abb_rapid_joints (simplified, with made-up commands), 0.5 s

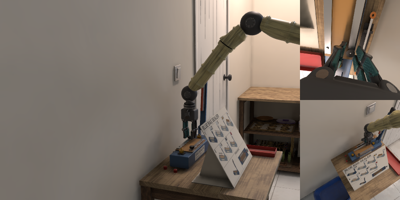R joints 117 40 -14 73 -6 -38 103, 689 -759 103, 0 0 -100, 65 -76 0, 31. Torso joints 757. Base. Camera 1433 1053 691, -27 -94 -19, -96 28 -3
MoveAbsJ [117.2,40.0,-14.4,73.2,-6.0,-37.7,102.5], v10, fine, tool0;
g_MoveTo 31.2;
Set_torso [756.6];
Set_base [0.0,0.0,0.0];

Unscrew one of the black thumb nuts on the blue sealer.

MoveAbsJ [114.5,33.5,-22.6,73.0,12.9,-38.3,144.5], v80, fine, tool0;
g_MoveTo 16.2;
